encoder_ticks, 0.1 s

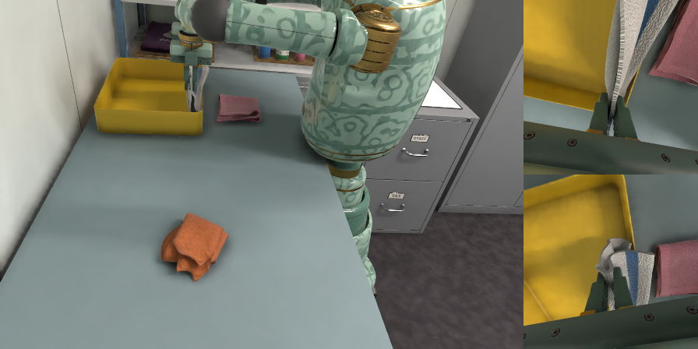R joints 83 36 -79 91 -138 111 97, 531 -181 926, 2 3 -100, -98 -19 -3, 9. L joints 102 10 -104 86 -114 93 -30, 488 5 935, 2 2 -100, -98 -20 -3, 9. Torso joints 313. Base. Camera 258 1052 1431, -1 -80 -60, -99 -7 11
2993,2454,1154,3083,476,3306,3152,9,3209,2157,863,3025,748,3102,1701,9,313,0,0,2048

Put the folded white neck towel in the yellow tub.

2952,2425,1167,3030,440,3224,3170,5,3182,2145,835,2983,696,3049,1710,5,313,0,0,2048
